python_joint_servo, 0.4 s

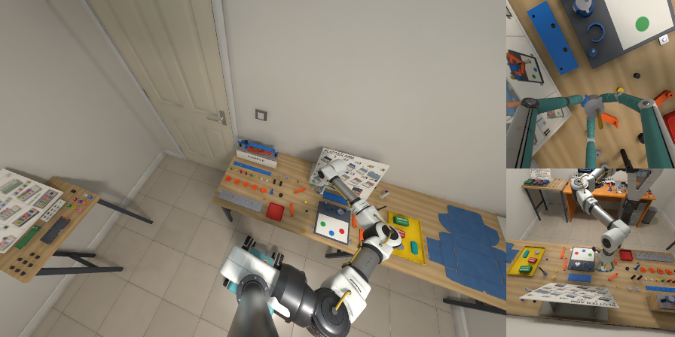R joints 74 31 -89 84 77 -81 -79, 644 -153 923, 0 0 -100, -68 73 0, 33, tips 0 -22 198, 20 12 199, -20 12 199. Torso joints 487. Base. Camera 38 26 1995, 44 24 -87, 47 -88 0
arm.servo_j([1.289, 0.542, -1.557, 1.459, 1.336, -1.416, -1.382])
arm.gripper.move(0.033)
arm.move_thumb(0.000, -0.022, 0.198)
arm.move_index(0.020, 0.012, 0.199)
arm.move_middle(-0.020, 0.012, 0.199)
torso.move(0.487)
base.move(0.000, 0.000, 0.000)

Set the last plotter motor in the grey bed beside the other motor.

arm.servo_j([1.273, 0.801, -1.624, 1.616, 1.337, -1.315, -2.208])
arm.gripper.move(0.019)
arm.move_thumb(0.000, -0.006, 0.193)
arm.move_index(-0.008, -0.001, 0.188)
arm.move_middle(0.008, 0.000, 0.188)
base.move(0.000, 0.000, 0.001)
